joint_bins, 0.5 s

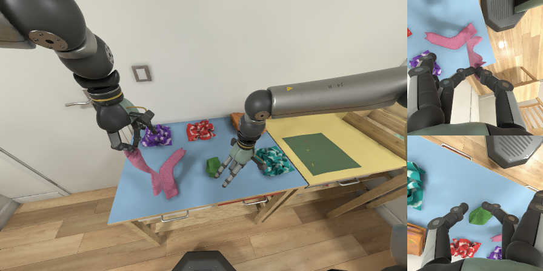R joints 117 34 -117 121 -70 14 48, 451 -155 925, 0 0 -100, -59 81 0, 24, tips 0 -22 145, 23 102 129, 0 20 147, -23 102 129. L joints 152 38 -123 123 -74 44 148, 414 200 1117, -1 1 -100, -95 31 1, 0, tips 0 8 146, 23 -77 145, 0 -7 146, -23 -84 143. Torso joints 682. Base. Camera 137 -2 1413, 73 -2 -69, -3 -100 0

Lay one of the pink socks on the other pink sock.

128 128 128 128 128 128 128 50 128 128 128 128 128 128 128 128 128 128 128 128 123 126 133 131 131 124 149 0 128 128 128 128 128 128 128 128 128 128 128 128 128 128 128 128
